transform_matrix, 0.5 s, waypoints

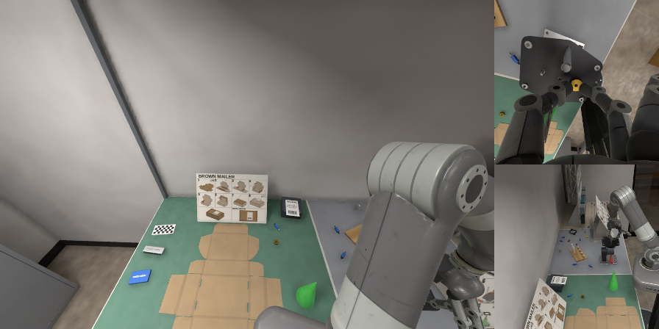R 345 -321 244, -8 1 -100, -85 -52 7, 10, tips 0 -19 176, 30 121 160, 0 14 177, -30 125 157. Base. Camera 21 181 903, 75 22 -62, 28 -96 0
matrix: 0.522 -0.849 -0.083 0.345 -0.851 -0.524 0.010 -0.321 -0.052 0.065 -0.997 0.244; gripper: 0.010; thumb: 0.000 -0.019 0.176; index: 0.030 0.121 0.160; middle: 0.000 0.014 0.177; ring: -0.030 0.125 0.157
base: 0.000 0.000 0.000

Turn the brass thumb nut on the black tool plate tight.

matrix: -0.501 -0.857 -0.124 0.345 -0.853 0.512 -0.096 -0.319 0.146 0.057 -0.988 0.242; gripper: 0.000; thumb: 0.000 -0.013 0.173; index: 0.030 0.113 0.166; middle: 0.000 0.008 0.174; ring: -0.030 0.112 0.166
